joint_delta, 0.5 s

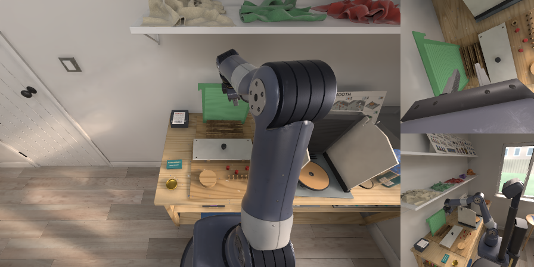R joints -7 31 70 -23 64 -72, 614 -11 350, 31 -31 -90, -94 2 -33, 38. Torso joints 583. Base. Head 0 49. Camera 20 154 786, 66 0 -75, 0 -100 0

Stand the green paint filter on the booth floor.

R508577388506525482500 B500500500
